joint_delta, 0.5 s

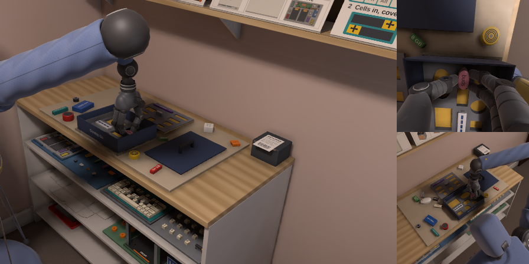R joints 128 42 -124 126 -69 18 -24, 624 -226 66, 1 0 -100, -98 -21 -1, 18, tips 0 -20 176, 15 20 178, -15 20 178. Torso joints 498. Base. Camera 12 -1432 782, 55 69 -47, 80 -59 7

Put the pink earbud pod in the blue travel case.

R492501499498503498498485t500514494i500489496m500489496
